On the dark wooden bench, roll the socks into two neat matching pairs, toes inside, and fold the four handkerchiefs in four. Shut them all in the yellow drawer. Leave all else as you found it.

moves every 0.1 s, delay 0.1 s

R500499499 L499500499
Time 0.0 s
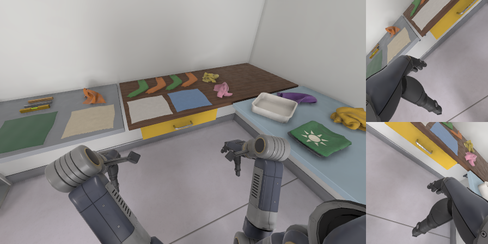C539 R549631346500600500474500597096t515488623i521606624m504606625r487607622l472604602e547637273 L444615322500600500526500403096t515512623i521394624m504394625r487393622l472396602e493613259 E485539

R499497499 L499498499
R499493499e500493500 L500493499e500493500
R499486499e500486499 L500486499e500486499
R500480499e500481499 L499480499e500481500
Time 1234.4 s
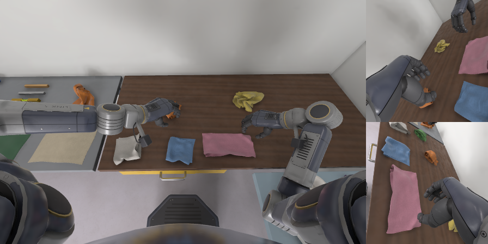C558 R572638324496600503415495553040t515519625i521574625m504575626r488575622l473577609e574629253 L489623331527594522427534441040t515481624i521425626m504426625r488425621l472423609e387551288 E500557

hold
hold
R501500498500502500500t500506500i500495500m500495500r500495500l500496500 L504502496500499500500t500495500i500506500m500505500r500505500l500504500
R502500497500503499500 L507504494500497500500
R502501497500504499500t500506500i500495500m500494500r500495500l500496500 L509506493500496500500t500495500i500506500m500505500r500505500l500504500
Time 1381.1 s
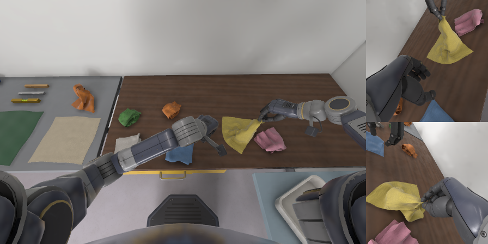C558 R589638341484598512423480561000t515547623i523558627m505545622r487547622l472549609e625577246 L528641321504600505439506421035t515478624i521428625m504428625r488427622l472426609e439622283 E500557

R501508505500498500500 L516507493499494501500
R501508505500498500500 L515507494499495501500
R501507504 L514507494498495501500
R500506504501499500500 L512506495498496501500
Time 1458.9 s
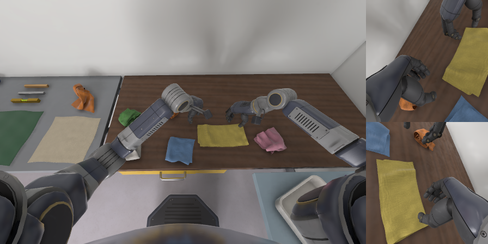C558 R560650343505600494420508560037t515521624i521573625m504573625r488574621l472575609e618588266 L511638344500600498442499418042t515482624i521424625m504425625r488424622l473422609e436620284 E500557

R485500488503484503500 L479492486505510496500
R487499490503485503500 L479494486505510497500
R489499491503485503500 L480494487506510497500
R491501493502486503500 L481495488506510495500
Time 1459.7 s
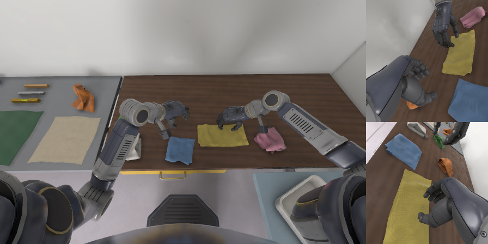C558 R551652337500600500402500522037t515521624i521573625m504573625r488574621l472575609e615592268 L495634334518597513423522440042t515482624i521424625m504425625r488424622l473422609e433630257 E500557

R495509496500492500500e495503507 L486498490504507495500
R496509496500492500500 L487499491504507495500
R496509497500493500500 L488499491503506495500
R496508498500494500500 L489499492503505496500
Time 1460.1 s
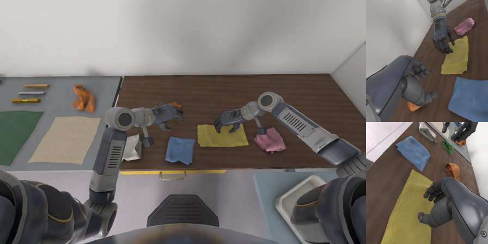C558 R549657336500600500400500510037t515521624i521573625m504573625r488574621l472575609e613594271 L490633331528595516420532449042t515482624i521424625m504425625r488424622l473422609e438632248 E500557

R497507498500495500500 L490499493503505496500
R497506498500495500500 L490499493502505497500
R497506498500495500500 L491500494502504497500
R498503498 L495500496
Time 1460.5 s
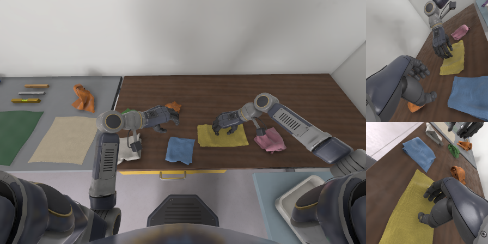C558 R548660336500600500400500502037t515521624i521573625m504573625r488574621l472575609e611596273 L486633328534592518419538457042t515482624i521424625m504425625r488424622l473422609e442633244 E500557

hold
hold
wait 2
R499501499
R499503499
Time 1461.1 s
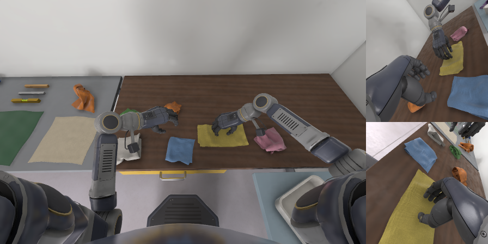C558 R548660336500600500400500501037t515521624i521573625m504573625r488574621l472575609e611596273 L486633328534592518418539457042t515482624i521424625m504425625r488424622l473422609e442633244 E500557

R500506499
R500507500
R499506500501499499500
R499504499
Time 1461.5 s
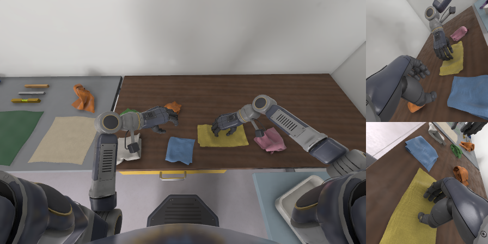C558 R548663336500600500400500501037t515521624i521573625m504573625r488574621l472575609e610597273 L486633328534592518418539457042t515482624i521424625m504425625r488424622l473422609e442633244 E500557

R500502499500500500500
R500500499
hold
hold
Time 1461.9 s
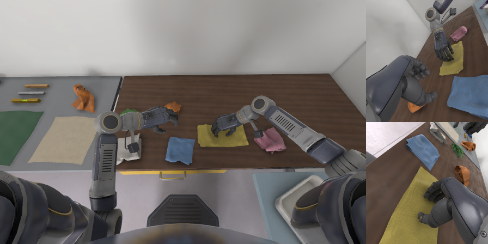C558 R548664336500600500400500501037t515521624i521573625m504573625r488574621l472575609e610598273 L486633328534592518418539457042t515482624i521424625m504425625r488424622l473422609e442633244 E500557

R499500499
R499501499
R500502499
hold
hold
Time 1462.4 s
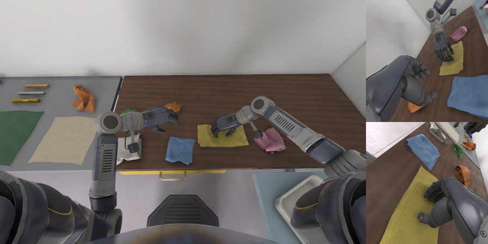C558 R548665336500600500400500501037t515521624i521573625m504573625r488574621l472575609e610598273 L486633328534592518418539457042t515482624i521424625m504425625r488424622l473422609e442633244 E500557

hold
Rt500503500i500497500m500496500r500496500l500495500
Rt500504500l500494500
R499502499i500497500m500495500r500496500l500494500
R499502499t500504500i500497500m500495500r500496500l500495500
Ri500497500r500496500l500495500
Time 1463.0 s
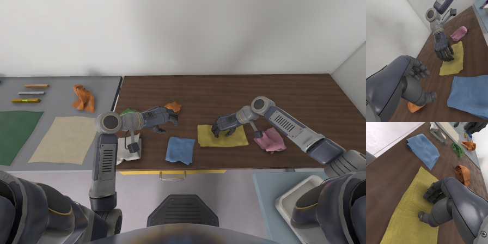C558 R548665336500600500400500501031t515523624i521570625m504568625r488569621l472569609e609598273 L486633328534592518418539457042t515482624i521424625m504425625r488424622l473422609e442633244 E500557

R500503499t500504500i500497500m500495500r500496500l500495500
Rt500504500i500497500m500495500r500496500l500495500
Rt500505500i500497500r500496500l501495500
R499502499t500505500i500497500m500495500r500496500l501495500
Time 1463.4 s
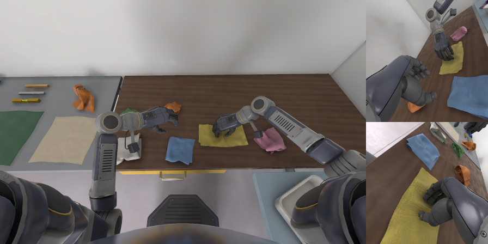C558 R549665336500600500400500501024t515525624i521566625m504562625r488564621l472562609e610598273 L486633328534592518419539457042t515482624i521424625m504425625r488424622l473422609e442633244 E500557

Rt500506500i500496500m500495500r500496500l500495500
Rt500506500m500495500r500496500l500496500
R499503499t500506500i500496500m500495500r500496500l500496500
Rt500507499i500496500m500495500r500496500l500495500
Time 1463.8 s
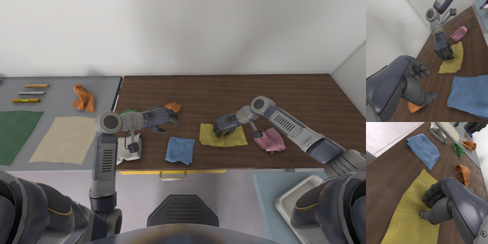C558 R549665336501600500400501501015t515530625i521562625m504557625r488559621l472556609e610598273 L486633328534592518418539457042t515482624i521424625m504425625r488424622l473422609e442633244 E500557

Rt500502499i500496500m500495500r500496500l500495500
R498502499i500496501m500495500r500495500l500495500
Ri500496500m500495500r500495500
Ri500495500m500495500r500495500
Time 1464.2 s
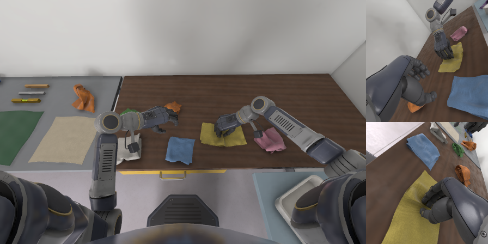C558 R548665336500600500400500501007t515532624i521556625m504551625r488553622l472550609e609598273 L486633328534592518419539457042t515482624i521424625m504425625r488424622l473422609e442633244 E500557

R501503499i500495500r500495500
Rt500501500i500495500r500496500
Ri500495499
R501503499t501508499m500497499
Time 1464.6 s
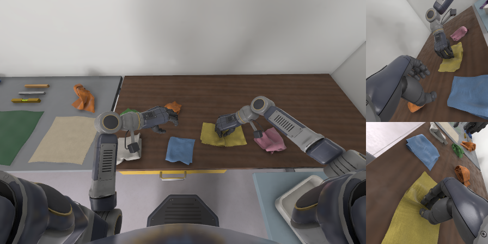C558 R548665336500600500400500501003t515531624i521551626m504547625r488548622l472549609e610598273 L486633328534592518419539457042t515482624i521424625m504425625r488424622l473422609e442633244 E500557

Rt502524492i499489495m501493497
Rt504537483i498483491m501490494
Rt505540479i497480489m501489493
Rt505538480i497480490
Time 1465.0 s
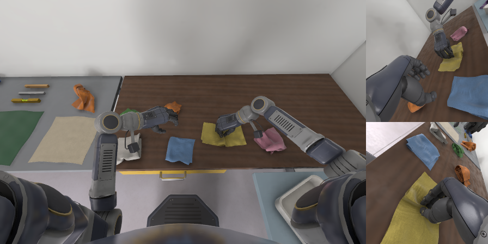C558 R548665336500600500400500501000t516535624i521548625m506546625r488547622l472549609e609598273 L486633328534592518419539457042t515482624i521424625m504425625r488424622l473422609e442633244 E500557

hold
hold
R500503499t505538480i497479489
hold
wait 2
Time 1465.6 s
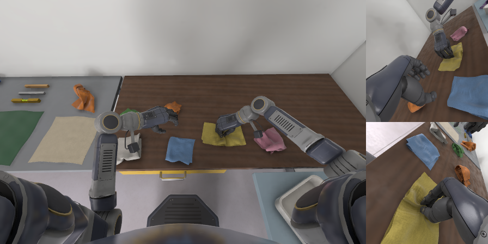C558 R548665336500600500400500501000t516536624i521548625m505546625r488547622l472549609e609598273 L486633328534592518419539457042t515482624i521424625m504425625r488424622l473422609e442633244 E500557

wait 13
R500500498
R500497498
R499493499
R499488499
R499485499
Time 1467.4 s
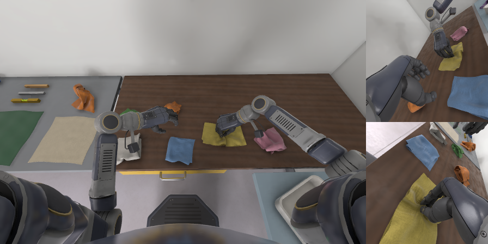C558 R548662336500600500400500501000t516536624i521548625m505546625r488547622l472549609e610597272 L486633328534592518418539457042t515482624i521424625m504425625r488424622l473422609e442633244 E500557

R499484499
R500485499
R500486498
R499489498
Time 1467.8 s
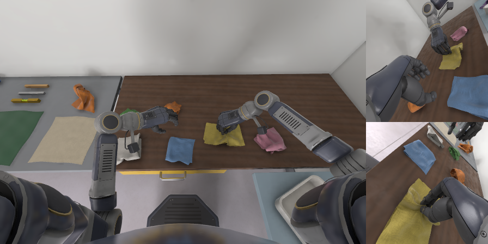C558 R548656335500600500400500501000t516536624i521548625m505546625r488547622l472549609e612595272 L486633328534592518418539457042t515482624i521424625m504425625r488424622l473422609e442633244 E500557

R499492499
hold
hold
hold
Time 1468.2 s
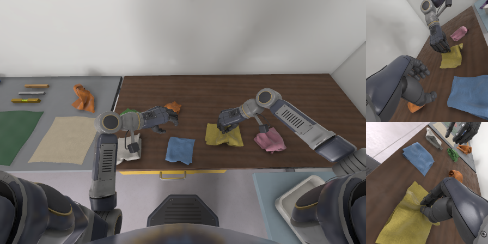C558 R548654335500600500400500501000t516536624i521548625m505546625r488547622l472549609e612594273 L486633328534592518418539457042t515482624i521424625m504425625r488424622l473422609e442633244 E500557

hold
R499494499e502495502
R499490499500501500500e504493502
R500488499
R500487499
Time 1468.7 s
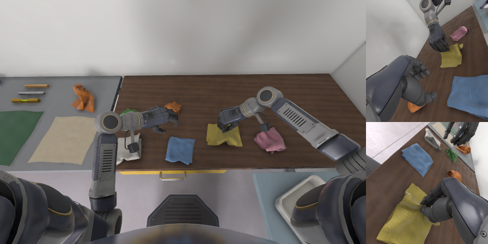C558 R548650335500600500400500502000t516536624i521548625m505546625r488547622l472549609e613592273 L486633328534592518419539457042t515482624i521424625m504425625r488424622l473422609e442633244 E500557

R500487500500501500500
R499487499
R499486499500501500500
R499486500500501500500
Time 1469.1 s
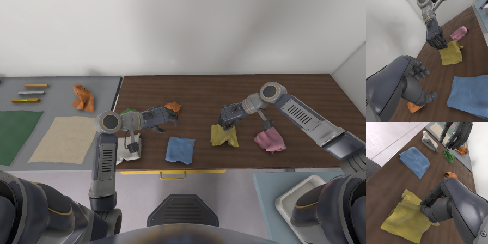C558 R548644336500600500400500503000t516536624i521548625m505546625r488547622l472549609e614590273 L486633328534592518418539457042t515482624i521424625m504425625r488424622l473422609e442633244 E500557

R499486500
R499486500500501500500
R499486500
R500486500500502500500e503491502
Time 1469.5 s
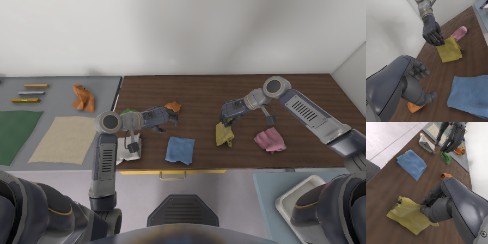C558 R548638336500600500400500504000t516536624i521548625m505546625r488547622l472549609e615587273 L486633328534592518418539457042t515482624i521424625m504425625r488424622l473422609e442633244 E500557

R499488500500503500500
R500490500500504501500
R500491501500507502500
R499492501501511502500
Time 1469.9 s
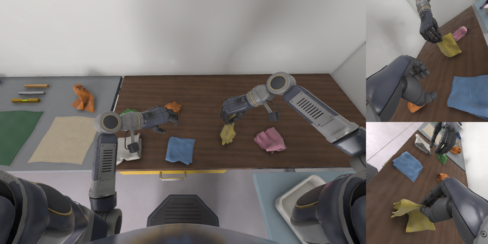C558 R548634337499600500401499511000t516536624i521548625m505546625r488547622l472549609e617586272 L486633328534592518419539457042t515482624i521424625m504425625r488424622l473422609e442633244 E500557

R499492502501513502500
R500492502501514502500
R500493503501515502500e504499490
R499494503501515502500e504498491
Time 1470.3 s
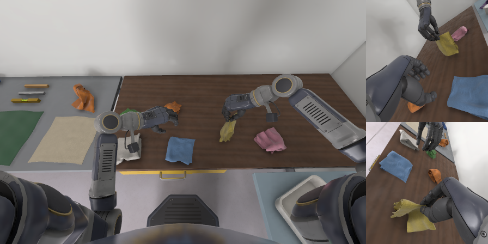C558 R548631338496600502405495532000t516536624i521549625m505546625r488547622l472549609e618586268 L486633328534592518418539457042t515482624i521424625m504425625r488424622l473422609e442633244 E500557

R500494504501515502500e503500491
R500495504501515503500e502501491
R499496504501515503500
R499497504501516502500
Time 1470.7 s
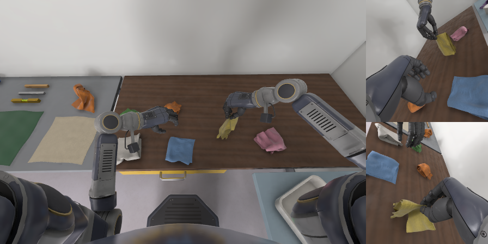C558 R548629340493600504416491553000t516536624i521549625m505546625r488547622l472549609e619586264 L486633328534592518418539457042t515482624i521424625m504425625r488424622l473422609e442633244 E500557

R500499503502516501500
R499499503502515501500
R499499503502515501500
R499500503502515501500
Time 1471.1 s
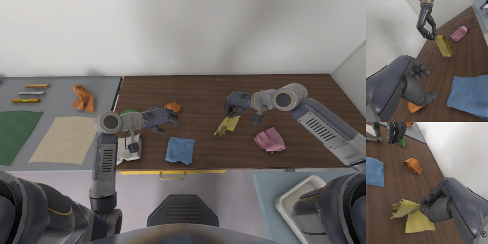C558 R548629343492599509431489571000t516536624i521549625m505546625r488547622l472549609e620588261 L486633328534592518418539457042t515482624i521424625m504425625r488424622l473422609e442633244 E500557

R499500503502515501500e498505498
R499499503502514501500
R499499502501514501500
R499499502501513501500
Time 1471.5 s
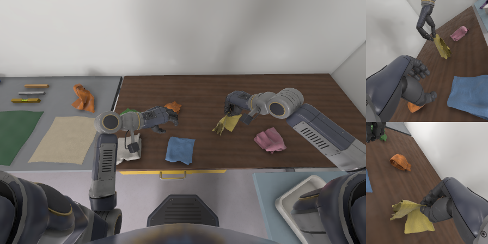C558 R548629344493599512448486584000t517536624i521549625m505546625r488547622l472549609e618591259 L486633328534592518418539457042t515482624i521424625m504425625r488424622l473422609e442633244 E500557

R499499503502512500500
R499499503502512500500
R498499502501511501500
R498500502501510500500
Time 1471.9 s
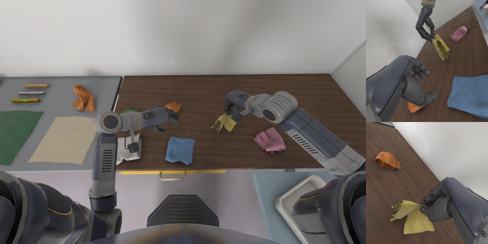C558 R548629346494599516464483592000t517537624i521549625m505546625r488547622l472549609e615597259 L486633328534592518418539457042t515482624i521424625m504425625r488424622l473422609e442633244 E500557

R499500501501510500500
R499499501501509500500e494508504
R499499502501508500500
R499499501501508501500
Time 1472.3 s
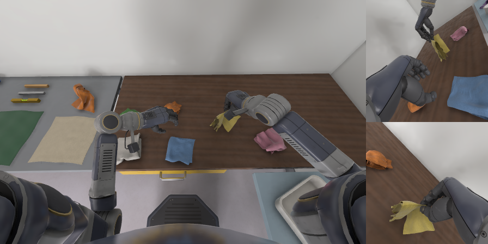C558 R548629347497598518477482596000t517537624i521549625m505546625r488547622l472549609e612601261 L486633328534592518419539457042t515482624i521424625m504425625r488424622l473422609e442633244 E500557

R499499501501507501500
R499499501501506500500
R499500501501506500500
R499500500501506500500
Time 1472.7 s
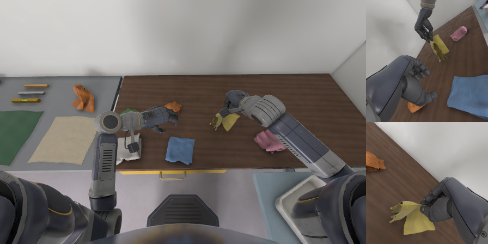C558 R548629348497598519487481597000t517537624i521549625m505546625r488547622l472549609e609604262 L486633328534592518418539457042t515482624i521424625m504425625r488424622l473422609e442633244 E500557

R499499500501506500500
R499499500500505500500
R499500500500503500500
hold
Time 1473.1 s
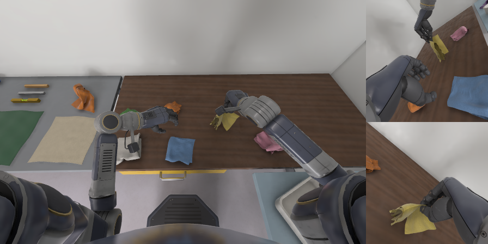C558 R548629349499598520494480598000t517537624i521549625m505546625r488547622l472549609e607606263 L486633328534592518418539457042t515482624i521424625m504425625r488424622l473422609e442633244 E500557

hold
hold
hold
hold
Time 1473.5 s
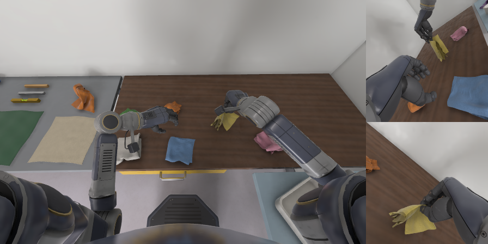C558 R548629349499598520494480598000t517537624i521549625m505546625r488547622l472549609e607606263 L486633328534592518418539457042t515482624i521424625m504425625r488424622l473422609e442633244 E500557

hold
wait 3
R500499495
R500499491499500500500
R500499490
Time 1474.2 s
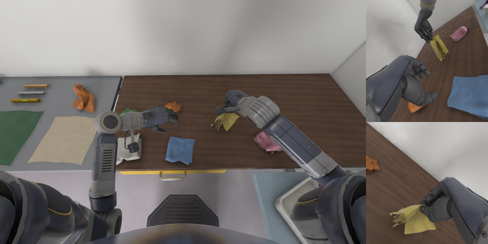C558 R548629348499598520494480598000t517537624i521549625m505546625r488547622l472549609e607607262 L486633328534592518418539457042t515482624i521424625m504425625r488424622l473422609e442633244 E500557

R500499489499500500500e503497496
R500500489498500500500
R500500489
R501499488499500500500
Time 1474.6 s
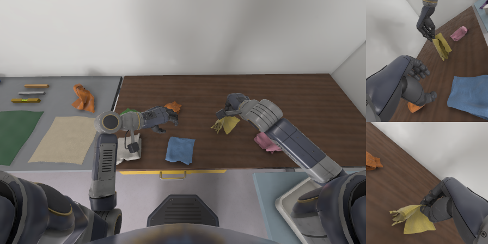C558 R548629343499598517494483598000t517537624i521549625m505546625r488547622l472549609e608606259 L486633328534592518418539457042t515482624i521424625m504425625r488424622l473422609e442633244 E500557

R501499488498500499500
R500499487
R500500486498500500500
R500499486498500500500
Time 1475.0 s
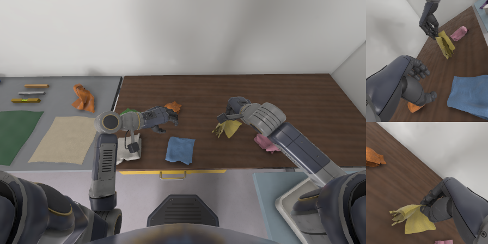C558 R548629338499599515494485599000t517537624i521549625m505546625r488547622l472549609e609606256 L486633328534592518419539457042t515482624i521424625m504425625r488424622l473422609e442633244 E500557

R501499485498500500500
R501500484497500500500
R500500484497500500500
R500499484497500499500i497477488
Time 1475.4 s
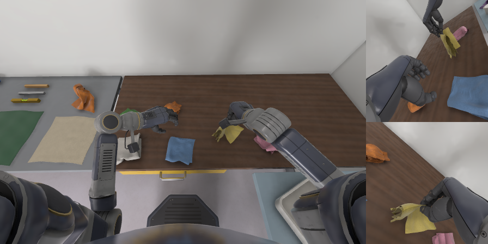C558 R549629332499599511494489599000t517537624i521549625m505546625r488547622l472549609e610606252 L486633328534592518418539457042t515482624i521424625m504425625r488424622l473422609e442633244 E500557

R500499483497500499500
R500500482497500500500
R500500482497500500500e504496491
R500500482496500500500e505495494
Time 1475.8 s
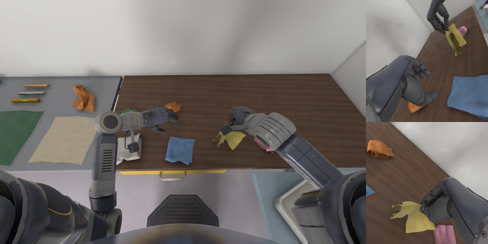C558 R549629324499600507494493600000t517537624i521549625m505546625r488547622l472549609e611605248 L486633328534592518418539457042t515482624i521424625m504425625r488424622l473422609e442632244 E500557

R500502482495500499500
R500509483493500499500
R500515486492500500500
R499518495491500500500
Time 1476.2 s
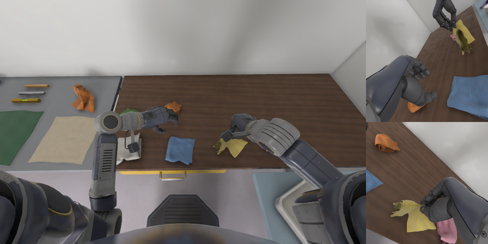C558 R549632317500600498494502600000t517537624i521550625m505546625r488547622l472549609e611604246 L486633328534592518419539457042t515482624i521424625m504425625r488424622l473422609e442633244 E500557

R499519504491500499500
R499519511491500499500
R499518515492500500500
R499516516494500500500
